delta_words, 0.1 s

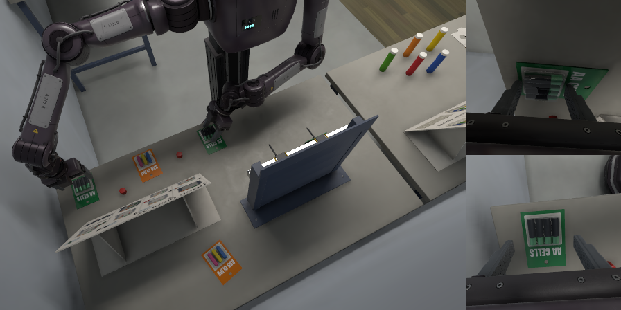R -548 968 372, -4 100 8, 90 0 43, 88. L -93 1009 593, -42 88 -21, 44 0 -90, 63. Base. Camera 1828, 0 90 44, 100 0 0

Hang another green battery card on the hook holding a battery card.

R right 0 L down 1 away 1 tipaway 0 close 2 B500500500
